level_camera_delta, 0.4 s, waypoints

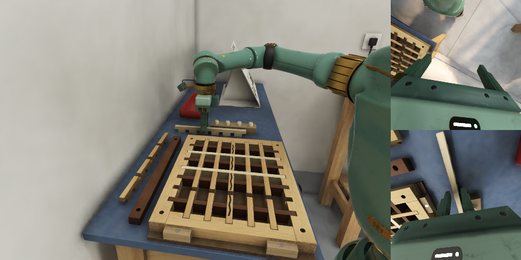R 32 340 771, 0 100 0, 17 0 99, 24. L 263 140 165, 0 100 0, 18 0 -98, 110. Base. Camera 361, 0 42 91, 100 0 0

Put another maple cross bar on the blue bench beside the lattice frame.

R508465438500500500500 L500500500500500500500 B500500500
